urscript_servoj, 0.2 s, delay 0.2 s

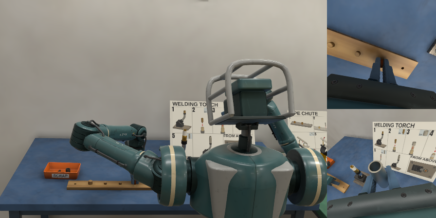R joints 71 21 -29 108 -130 96 22, 546 -82 295, 71 44 -54, 53 -85 1, 25. L joints 113 58 -120 105 -81 77 50, 448 301 28, 0 0 -100, 14 -99 0, 8. Torso joints 264. Base. Camera -1068 371 766, 96 -11 -27, -10 -99 5
servoj([1.2388, 0.3703, -0.5019, 1.8886, -2.2615, 1.6722, 0.3826]) # right
rq_move(198) # right
servoj([1.9714, 1.0159, -2.0965, 1.8288, -1.4160, 1.3482, 0.8766]) # left
rq_move(237) # left
set_torso([0.264])
set_base([0.000, 0.000, 0.0000])

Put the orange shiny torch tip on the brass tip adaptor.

rq_move(255) # right
servoj([1.9963, 1.0194, -2.0795, 1.8281, -1.3961, 1.3840, 0.8718]) # left
rq_move(255) # left
